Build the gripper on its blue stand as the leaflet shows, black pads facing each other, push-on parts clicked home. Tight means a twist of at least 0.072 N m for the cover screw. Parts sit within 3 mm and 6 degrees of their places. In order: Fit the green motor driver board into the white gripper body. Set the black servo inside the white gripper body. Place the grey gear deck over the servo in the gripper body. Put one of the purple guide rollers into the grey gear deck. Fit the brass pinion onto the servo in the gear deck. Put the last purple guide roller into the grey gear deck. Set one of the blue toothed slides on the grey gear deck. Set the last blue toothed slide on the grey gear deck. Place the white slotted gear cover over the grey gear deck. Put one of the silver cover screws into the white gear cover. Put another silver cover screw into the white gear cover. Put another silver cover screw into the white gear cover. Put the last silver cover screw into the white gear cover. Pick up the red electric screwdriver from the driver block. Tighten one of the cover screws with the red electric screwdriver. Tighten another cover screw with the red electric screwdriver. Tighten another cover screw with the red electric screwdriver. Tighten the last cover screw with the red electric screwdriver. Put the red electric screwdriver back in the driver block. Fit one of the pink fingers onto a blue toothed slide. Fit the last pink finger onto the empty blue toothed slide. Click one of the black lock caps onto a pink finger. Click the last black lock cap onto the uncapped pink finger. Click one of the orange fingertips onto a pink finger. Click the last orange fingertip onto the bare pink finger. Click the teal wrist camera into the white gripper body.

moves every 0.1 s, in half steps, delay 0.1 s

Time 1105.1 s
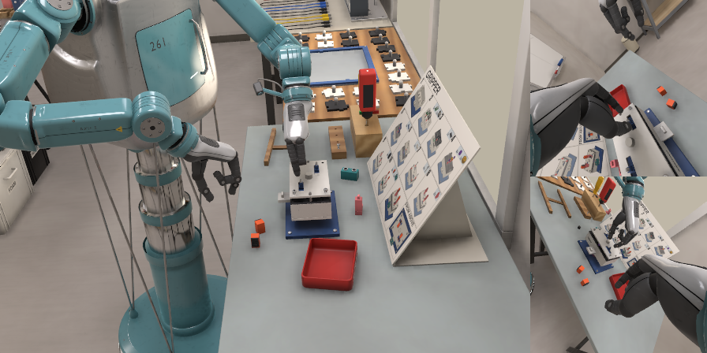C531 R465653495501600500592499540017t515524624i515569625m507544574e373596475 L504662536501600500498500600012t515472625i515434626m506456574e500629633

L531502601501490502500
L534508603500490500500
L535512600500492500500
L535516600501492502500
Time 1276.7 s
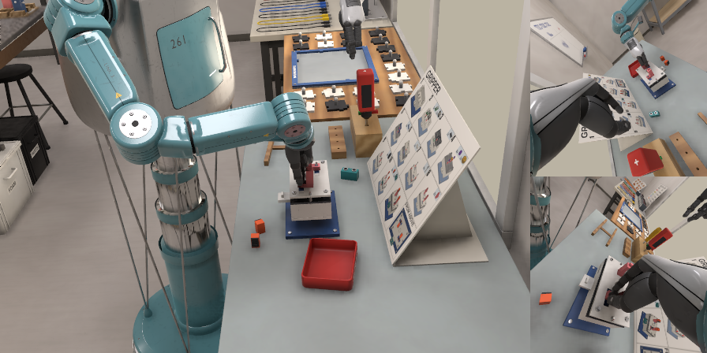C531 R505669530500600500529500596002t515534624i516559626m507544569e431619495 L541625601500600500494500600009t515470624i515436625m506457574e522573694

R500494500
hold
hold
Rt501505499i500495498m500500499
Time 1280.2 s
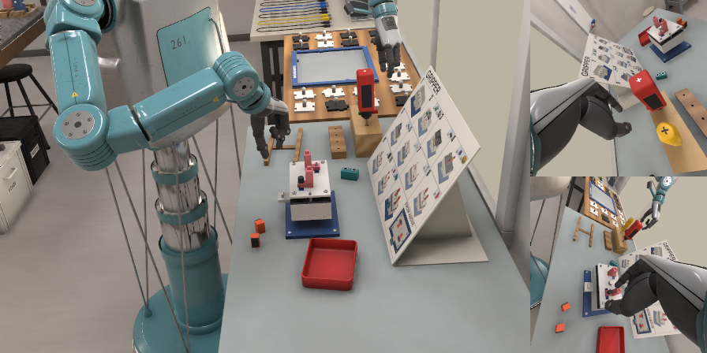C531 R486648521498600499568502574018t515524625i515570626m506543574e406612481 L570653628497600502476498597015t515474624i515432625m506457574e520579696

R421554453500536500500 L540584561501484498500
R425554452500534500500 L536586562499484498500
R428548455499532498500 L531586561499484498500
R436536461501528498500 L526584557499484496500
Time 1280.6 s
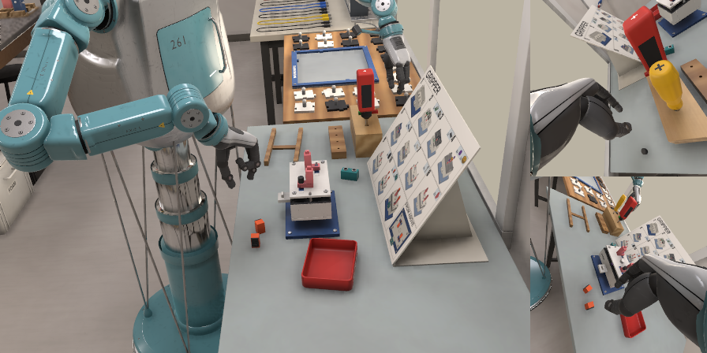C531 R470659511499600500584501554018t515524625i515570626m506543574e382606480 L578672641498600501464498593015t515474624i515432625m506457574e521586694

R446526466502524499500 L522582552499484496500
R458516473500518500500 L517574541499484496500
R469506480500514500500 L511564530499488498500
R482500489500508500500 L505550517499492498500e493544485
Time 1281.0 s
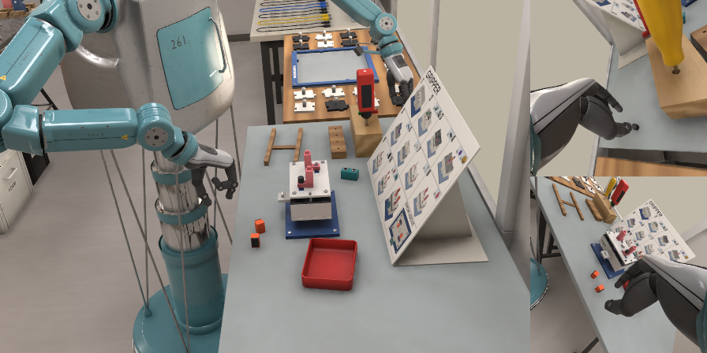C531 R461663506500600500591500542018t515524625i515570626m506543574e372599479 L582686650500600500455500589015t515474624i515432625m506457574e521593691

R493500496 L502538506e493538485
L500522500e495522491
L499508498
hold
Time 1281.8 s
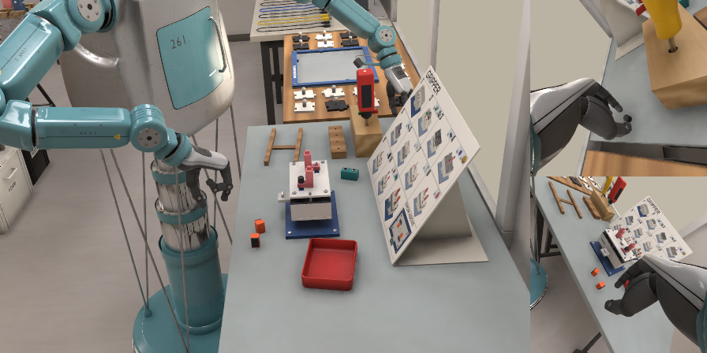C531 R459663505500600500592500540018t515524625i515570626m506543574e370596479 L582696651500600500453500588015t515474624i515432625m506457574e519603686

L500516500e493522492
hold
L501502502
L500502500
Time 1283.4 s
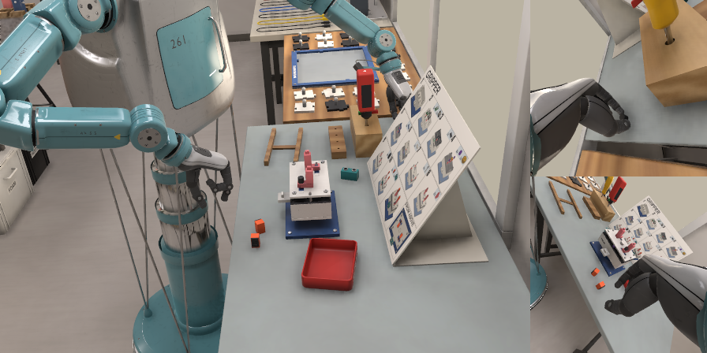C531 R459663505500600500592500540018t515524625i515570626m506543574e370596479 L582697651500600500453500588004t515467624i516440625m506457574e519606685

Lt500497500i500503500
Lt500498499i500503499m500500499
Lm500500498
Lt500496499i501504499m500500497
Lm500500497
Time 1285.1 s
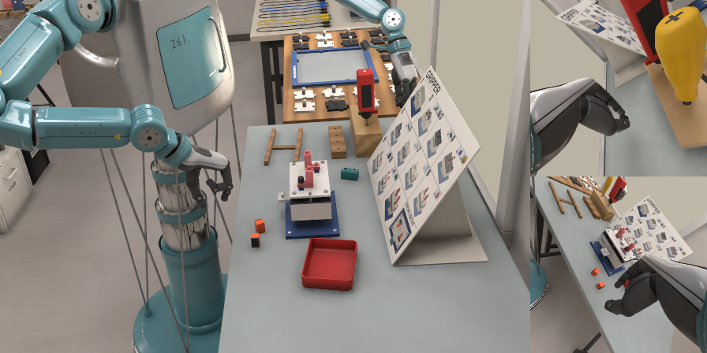C531 R459663505500600500592500540018t515524625i515570626m506543574e370596479 L579675630496600500475499597000t515464624i516444625m507457570e524594686

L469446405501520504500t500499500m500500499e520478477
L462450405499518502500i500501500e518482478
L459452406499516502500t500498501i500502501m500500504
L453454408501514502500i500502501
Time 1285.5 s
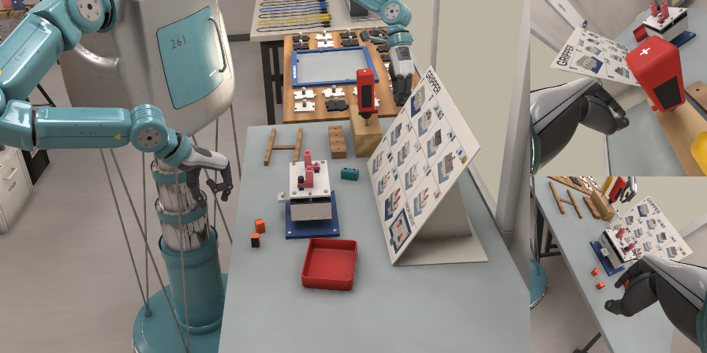C531 R459663505500600500592500540018t515524625i515570626m506543574e370596479 L571664610495600501489498599000t515463624i517445625m507457570e528590681

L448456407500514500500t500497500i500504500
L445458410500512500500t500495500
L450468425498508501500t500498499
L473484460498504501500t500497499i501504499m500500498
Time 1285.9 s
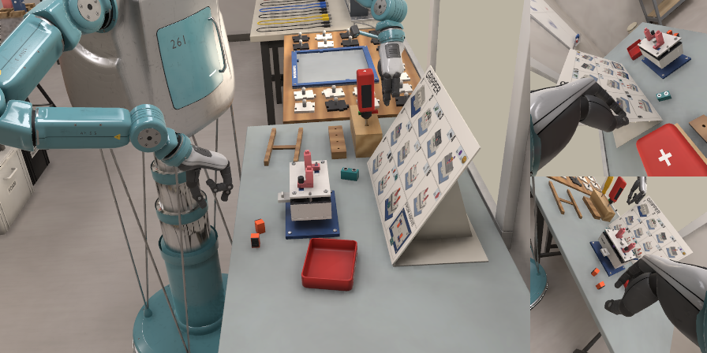C531 R459663505500600500592500540018t515524625i515570626m506543574e370596479 L560655591495600502497498600000t515460625i516447626m507457574e531588675

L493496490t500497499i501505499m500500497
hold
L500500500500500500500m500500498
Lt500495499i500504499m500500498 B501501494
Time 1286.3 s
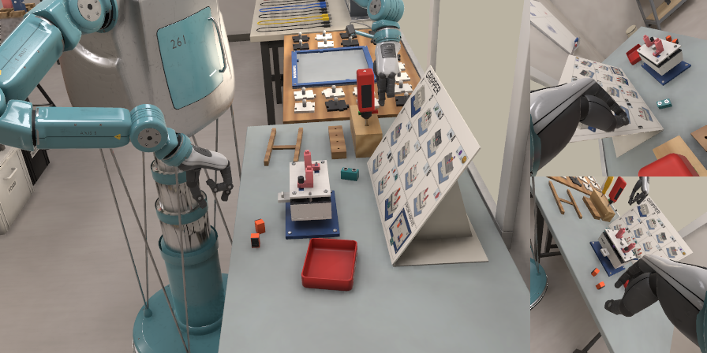C531 R459663505500600500592500540018t515524625i515570626m506543574e370596479 L559654590495600502497498600000t515461625i517450625m507457571e531588674

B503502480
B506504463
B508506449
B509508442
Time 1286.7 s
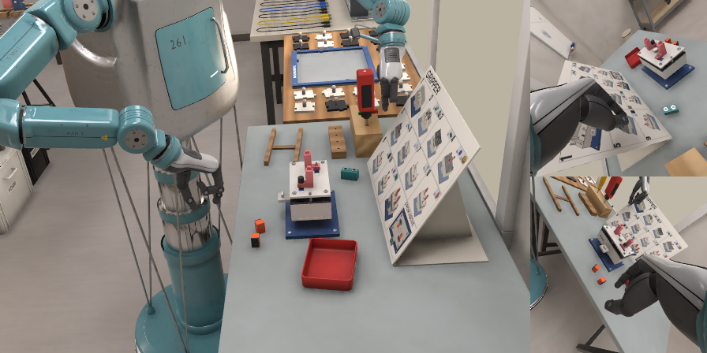C531 R452663502500600500595500530018t515524625i515570626m506543574e361596485 L560654576495600502508498600000t515460625i517449626m507457569e541588663

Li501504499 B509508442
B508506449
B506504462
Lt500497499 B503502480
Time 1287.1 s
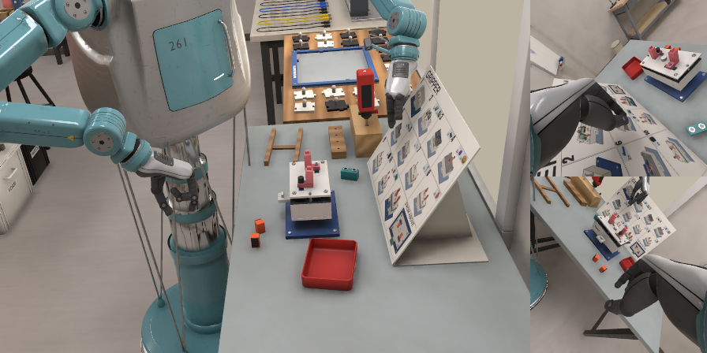C531 R440663499500600500599500515018t515524625i515570626m506543574e348596496 L559655555496600503523498597000t515460625i517449626m507457569e553588644

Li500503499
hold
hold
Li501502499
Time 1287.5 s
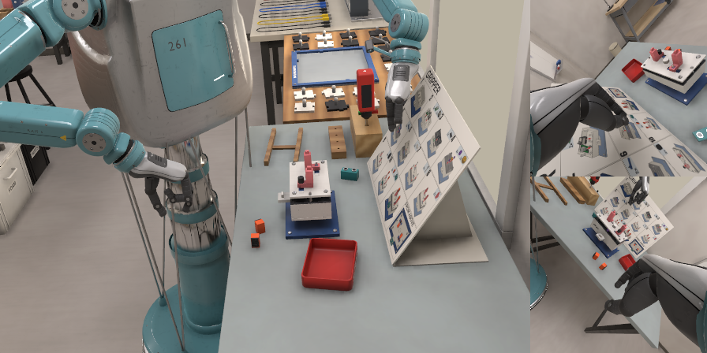C531 R440663499500600500599500514018t515524625i515570626m506543574e347596497 L558654555496600503524498597000t515461625i517449625m507457569e554588643

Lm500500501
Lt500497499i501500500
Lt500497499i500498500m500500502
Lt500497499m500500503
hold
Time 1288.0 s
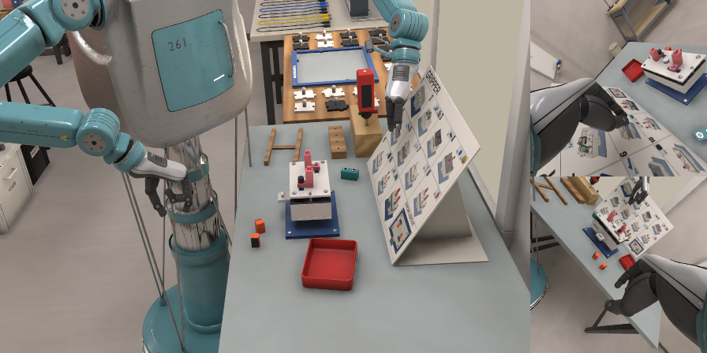C531 R440663499500600500599500514018t515524625i515570626m506543574e347596497 L558654554496600503524498597000t515461625i518450625m507457571e554588643

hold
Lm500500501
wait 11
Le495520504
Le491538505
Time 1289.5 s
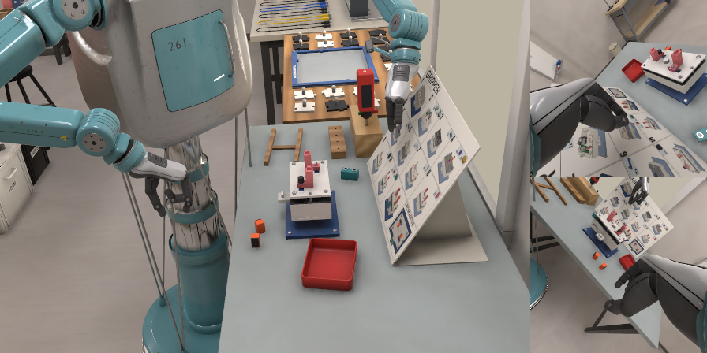C531 R440663499500600500599500514018t515524625i515570626m506543574e347596497 L559654554496600503524498597000t515461625i518450625m507457573e554588643

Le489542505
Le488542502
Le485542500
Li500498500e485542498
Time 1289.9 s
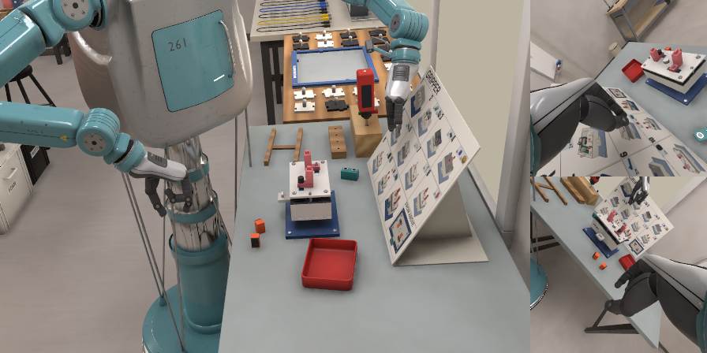C531 R440663499500600500599500514018t515524625i515570626m506543574e347596497 L558654554496600503524498597000t515461625i518450625m507457573e551598644

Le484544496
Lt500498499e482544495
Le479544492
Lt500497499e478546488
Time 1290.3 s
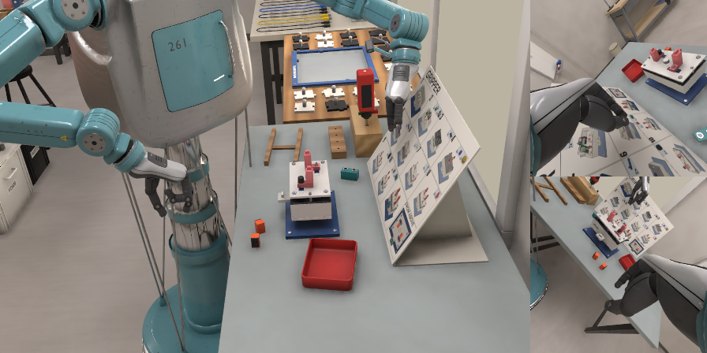C531 R440663499500600500599500514018t515524625i515570626m506543574e347596497 L559654554496600503524498597000t515462625i518450625m507457573e547608643

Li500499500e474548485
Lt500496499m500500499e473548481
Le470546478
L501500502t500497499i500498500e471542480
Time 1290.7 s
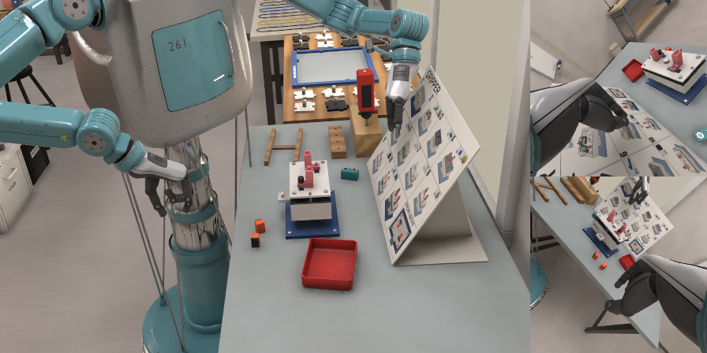C531 R440663499500600500599500514018t515524625i515570626m506543574e347596497 L559654554495600503524498597000t515461625i518450625m507457573e541618639

L506494521500500494500t500501499i499494501e481522506
L514490546498502488500t500508499i498485502m500500501
L520492573495502483500t500512500i498480502m500500502
L520496592494500479500i498485500
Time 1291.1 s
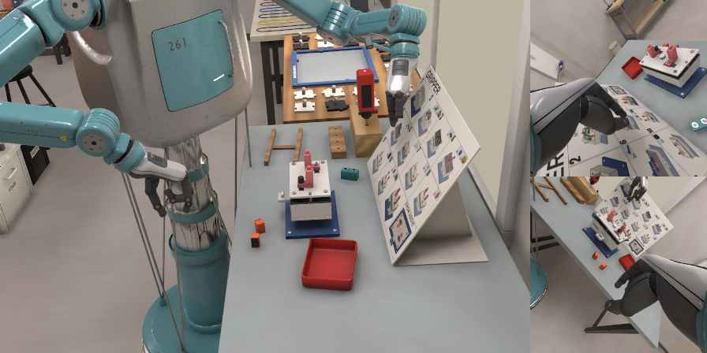C531 R440663499500600500599500514018t515524625i515570626m506543574e347596497 L562653563503600501524498597005t515468624i516440628m507457573e538620647

L518502605495500476500t500506500i499493498
L517508610495500478500i499499498
L520512611494500479500t501500500e461464612
L523516608495498478500t500499500e449470599
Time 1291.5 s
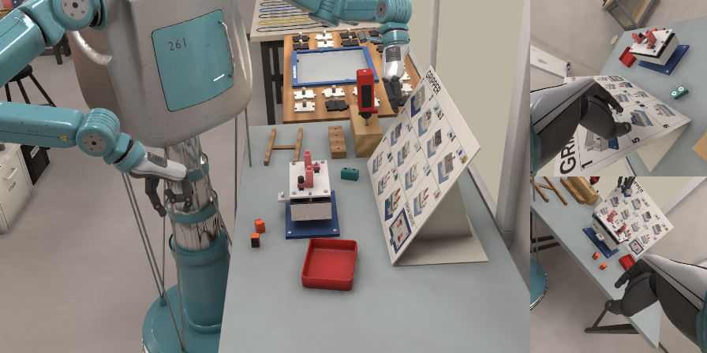C531 R440663499500600500599500514018t515524625i515570626m506543574e347596497 L567654586520598496524499597013t515473624i515434625m507457574e532614673

L527524607496496480500e439488580
L530528606497496482500e433502562
L536534604499494482500
L543538600499494482500
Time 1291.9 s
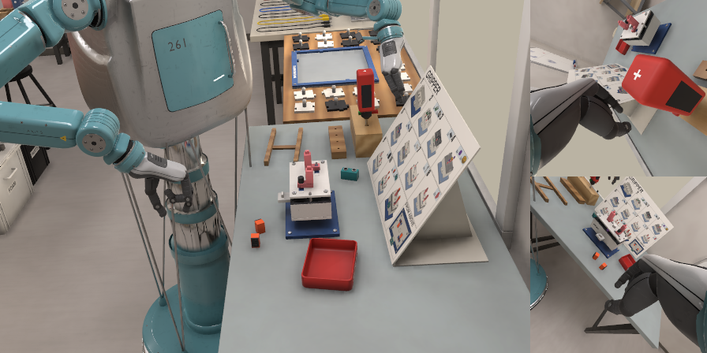C531 R440663499500600500599500514018t515524625i515570626m506543574e347596497 L573658606532594493522500598012t515472624i515434625m507457575e522612685

L550542595499492482500
L557544589497492482500
L563548581497492484500
L567552574500490485500
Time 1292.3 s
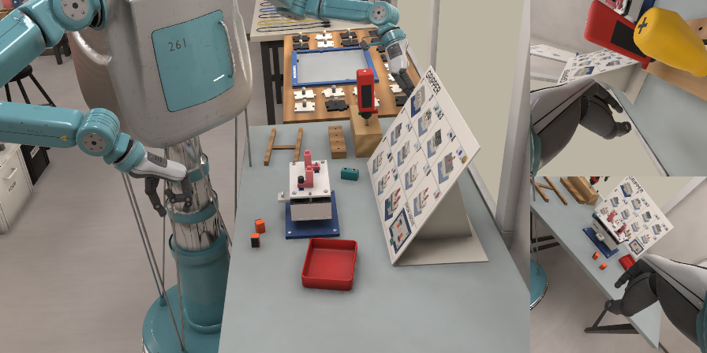C531 R440663499500600500599500514018t515524625i515570626m506543574e347596497 L585667625545589492516501599012t515472624i515434625m507457575e512616690

L572552566499490484500
L576556556500490485500
L574554544500490487500
L568552531500490487500
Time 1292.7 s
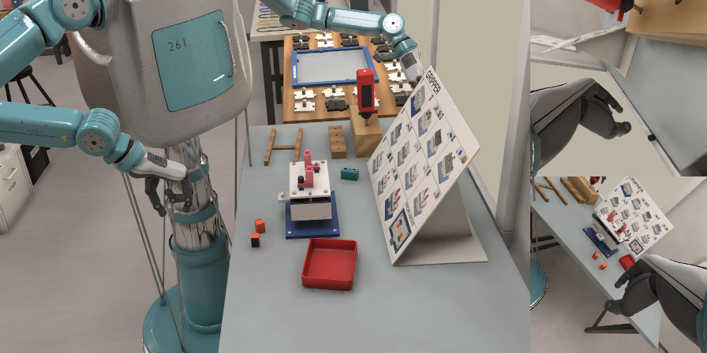C531 R440663499500600500599500514018t515524625i515570626m506543574e347596497 L604680640555583495508501600012t515472624i515434625m507457575e516622681

L556548520501492489500
L541544512502492493500
L522538504
L508534500501498498500
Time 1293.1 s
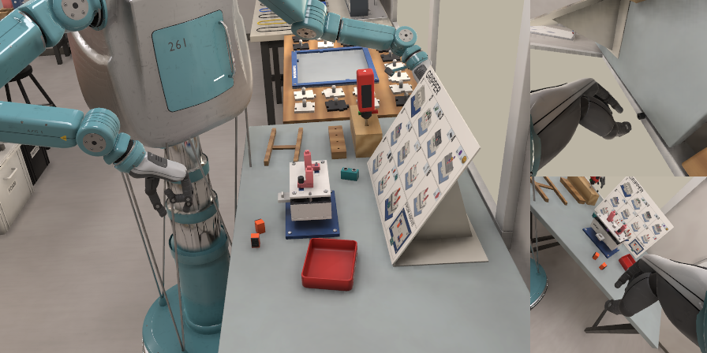C531 R440663499500600500599500514018t515524625i515570626m506543574e347596497 L613689643560580498503500600012t515472624i515434625m507457575e522625671

L502520499
L500506500
hold
hold
L502520501
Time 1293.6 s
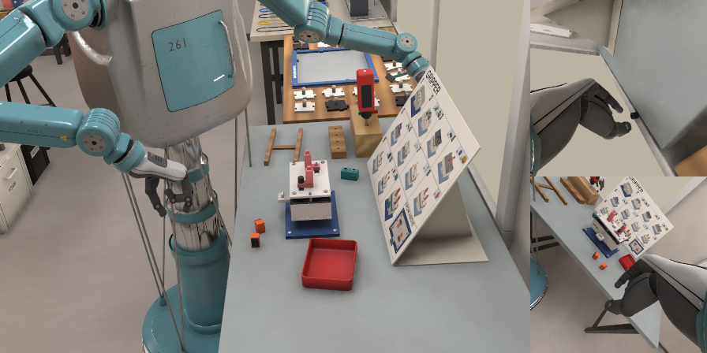C531 R440663499500600500599500514018t515524625i515570626m506543574e347596497 L613692643560580498503500600012t515472624i515434625m507457575e522626669

L502536501
L502532499
L500516500
hold
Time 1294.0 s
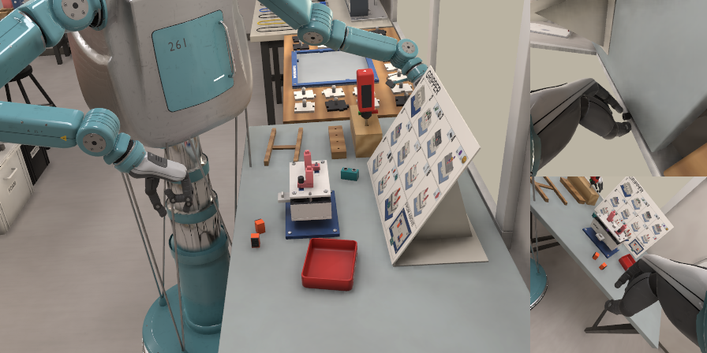C531 R440663499500600500599500514018t515524625i515570626m506543574e347596497 L614697643560580498503500600012t515472624i515434625m507457575e525627664

hold
Lt500499500i500501500
Lt500496500i500503500
hold
Lt500496500i500503500
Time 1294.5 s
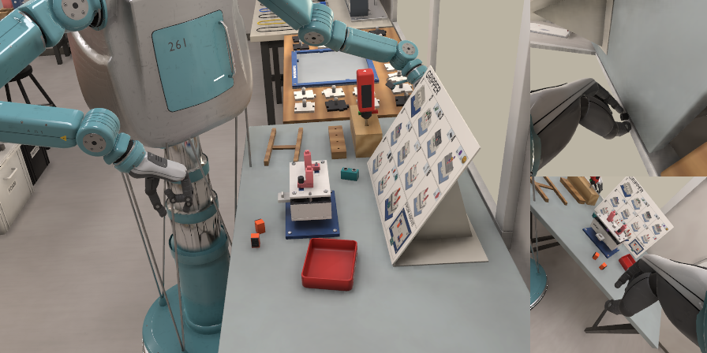C531 R440663499500600500599500514018t515524625i515570626m506543574e347596497 L614698643560580498503500600009t515470624i515436625m507457574e525627664

Lt500497500i500504500
Lt500497500
Lt500497500i500504500
Lt500497500i500504500
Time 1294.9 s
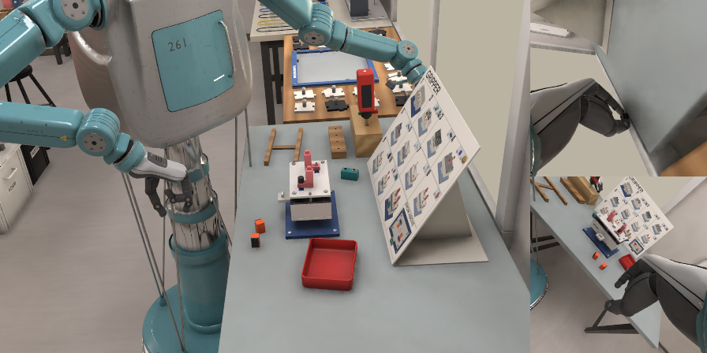C531 R440663499500600500599500514018t515524625i515570626m506543574e347596497 L614697643560580498503500600004t515467624i515439626m507457574e525627664

Lt500497500i500503500
Lt500498499i500503499m500500499
L500502500m500500497
Lt501496499i501505499
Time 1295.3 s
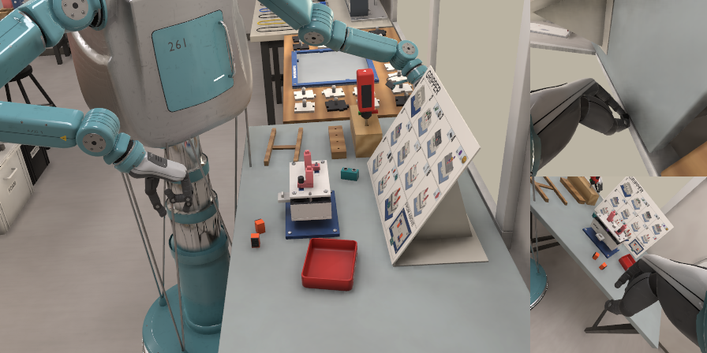C531 R440663499500600500599500514018t515524625i515570626m506543574e347596497 L614697643560580498503500600002t515466624i516441626m507457574e525627664

Lm500500497
hold
hold
Lt500497499i500503499m500500499
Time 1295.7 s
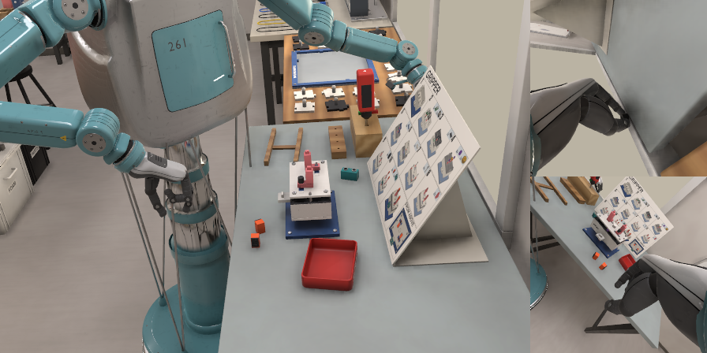C531 R440663499500600500599500514018t515524625i515570626m506543574e347596497 L614698643560580498503500600002t515466624i516442626m507456571e525627664

Lt500499500i500501500m499500500
Lt500501500i500499500m500500501
Lt500501500i500498500m500500501
Lt500502500i500498500
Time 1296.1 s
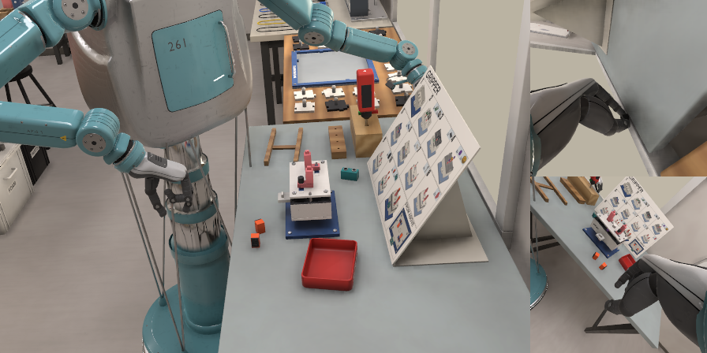C531 R440663499500600500599500514018t515524625i515570626m506543574e347596497 L614698643560580498503500600004t515467624i516441626m506456571e525627664

Lt500503500i500497500
Lt500503500i499496500
Li499495500
Lt501500500
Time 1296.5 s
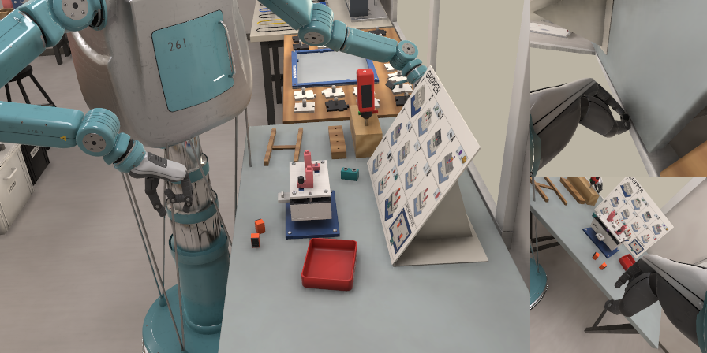C531 R440663499500600500599500514018t515524625i515570626m506543574e347596497 L614698643560580498503500600008t515470624i515438626m506456571e525627664

Li500496500
Lt500499500
L502500499
L504500501t500496500i500502500m500500503
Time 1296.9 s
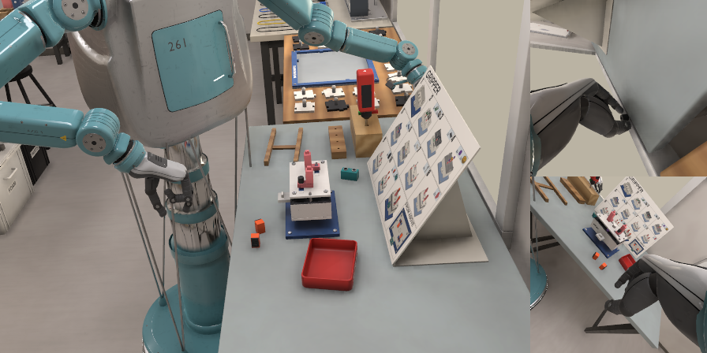C531 R440663499500600500599500514018t515524625i515570626m506543574e347596497 L614698643560580498503500600009t515470624i515435625m506456571e525627664

Lt500495500i500505500
Lt500495500
L500500500t500495500i500506500
Lt500495500i501506500
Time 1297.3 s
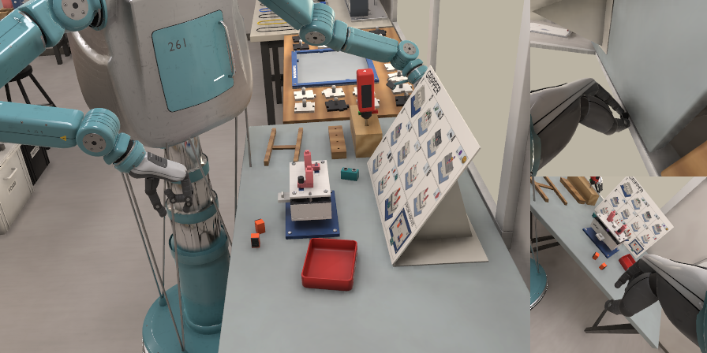C531 R440663499500600500599500514018t515524625i515570626m506543574e347596497 L614698643560580498503500600002t515465625i515439626m507456574e526626664

Lt500498499i500503499
Lt501497498i501504498m500500498
Lm500500497
Lm500500497
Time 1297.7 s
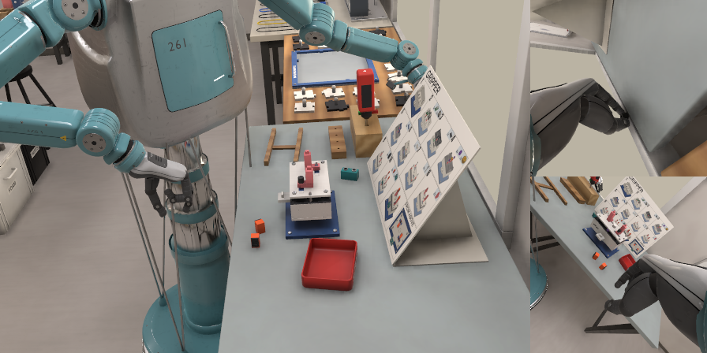C531 R440663499500600500599500514018t515524625i515570626m506543574e347596497 L614698643560580498503500600002t515465624i516441625m507456573e526626664

Li500502499m500500497
hold
hold
L500494500
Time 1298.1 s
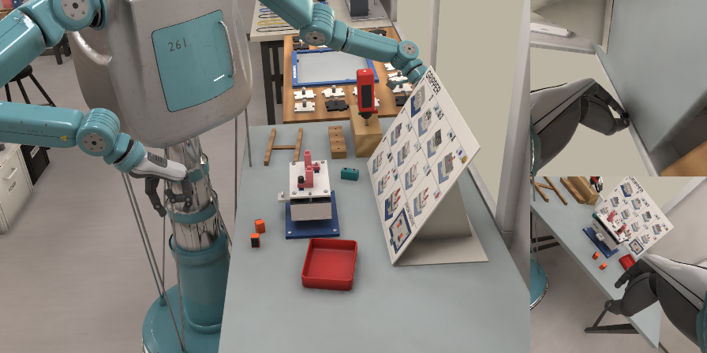C531 R440663499500600500599500514018t515524625i515570626m506543574e347596497 L614698643560580498503500600002t515465624i516440625m507456570e526626664

L498488501
L490484501
L475484501
L452488500
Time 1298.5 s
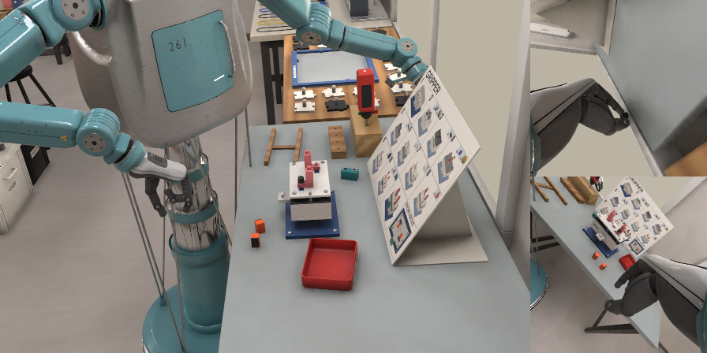C531 R440663499500600500599500514018t515524625i515570626m506543574e347596497 L613695643560580498503500600002t515465624i516440625m507456570e524627667

L437492500
L454496500
hold
hold
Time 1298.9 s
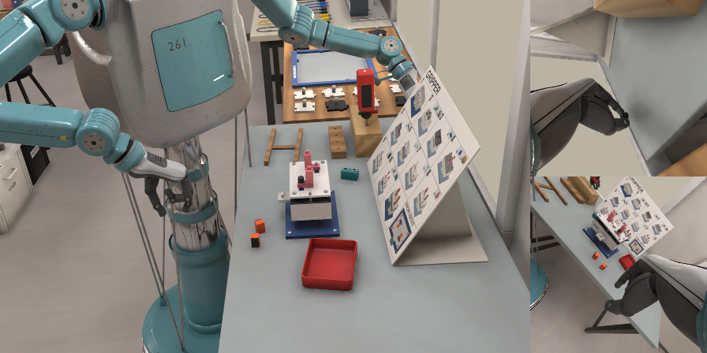C531 R440663499500600500599500514018t515524625i515570626m506543574e347596497 L603693644560580498503500600002t515465624i516440625m507456570e512629676

hold
L498478501499504504500
L498452499500508508500
L492428494502512512500e513456542
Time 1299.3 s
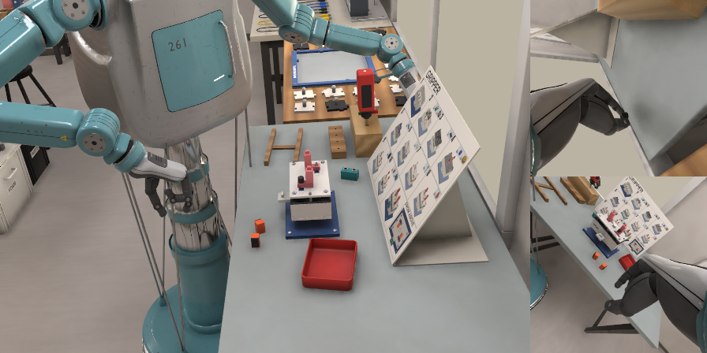C531 R440663499500600500599500514018t515524625i515570626m506543574e347596497 L603689643558581497506500600002t515465624i516440625m507456570e513626679

L484414490502516514500e515446548
L474406483503516516500
L466404477501514518500
L458404473502512520500
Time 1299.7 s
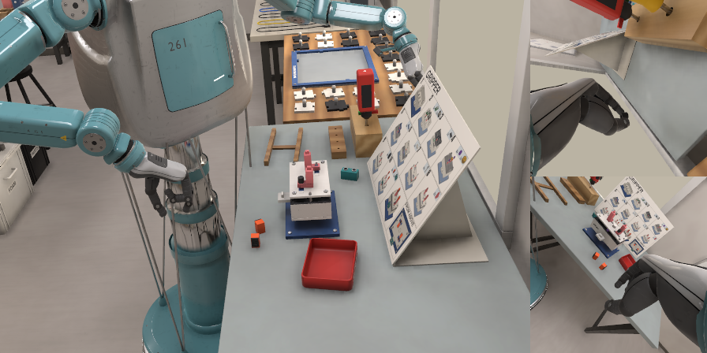C531 R440663499500600500599500514018t515524625i515570626m506543574e347596497 L597670640548588493517499599002t515465624i516440625m507456570e515615688

L454406472504510520500
L449412470503508518500
L444416467503504518500
L438420467503502516500
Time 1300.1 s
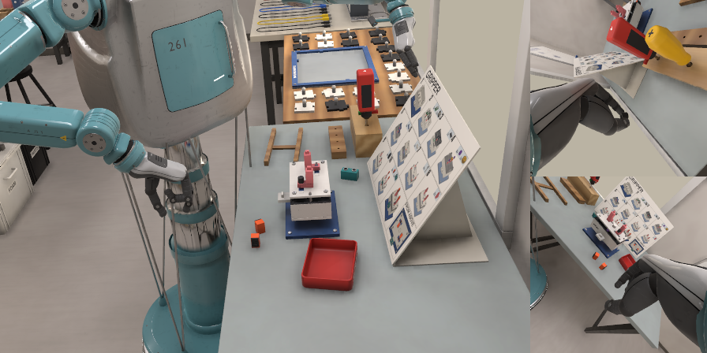C531 R440663499500600500599500514018t515524625i515570626m506543574e347596497 L585651634536593494522498598002t515465624i516440625m507456570e515606694

L433424466501500516500
L428432464501496516500
L423440461503494516500e495484510
L414456459503492516500e490490509
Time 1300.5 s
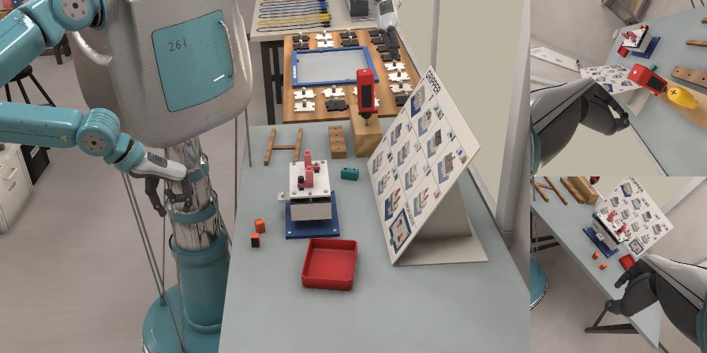C531 R440663499500600500599500514018t515524625i515570626m506543574e347596497 L569636626525597497520498598002t515465624i516440625m507456570e514603697

L410474459501490516500e484498509
L408500459499488517500
L410524461499488517500
L422550465500486515500
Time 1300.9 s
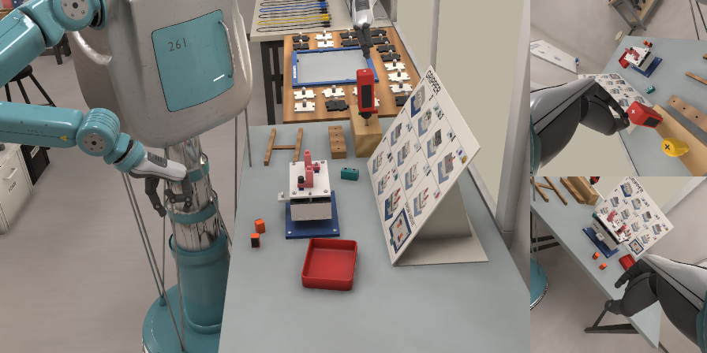C531 R440663499500600500599500514018t515524625i515570626m506543574e347596497 L549635618514599499512499599002t515465624i516440625m507456570e509604698

L432570471500484515500
L447580477498482513500
L459580483497482511500
L471572488499484509500
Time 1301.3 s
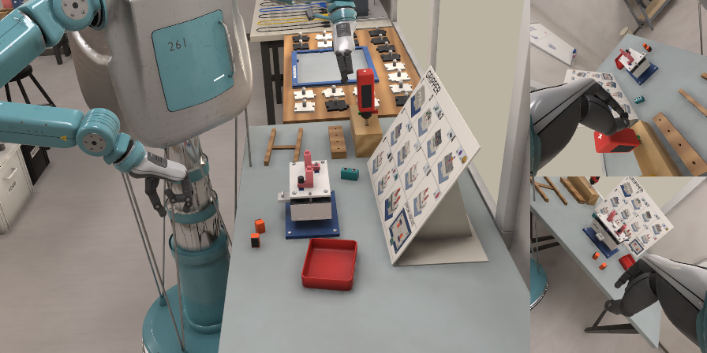C531 R440663499500600500599500514018t515524625i515570626m506543574e347596497 L537651613505600501499499600002t515465624i516440625m507456570e502609699

L480560489498486507500
L488546493498490507500
L491534497499492504500
L495518497
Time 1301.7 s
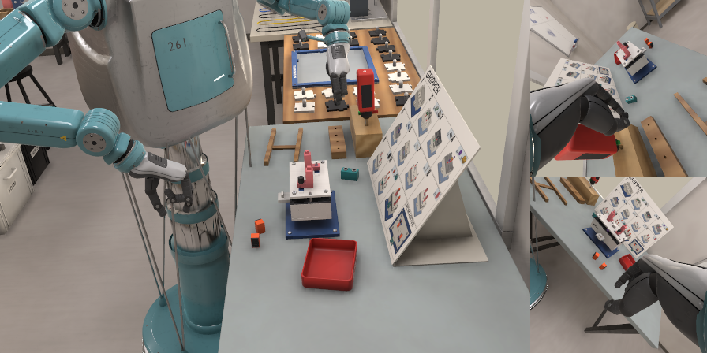C531 R440663499500600500599500514018t515524625i515570626m506543574e347596497 L533662612500600500491500600002t515465624i516440625m507456570e498613698

hold
L500500500
hold
B500500501
B498498510
B496496527
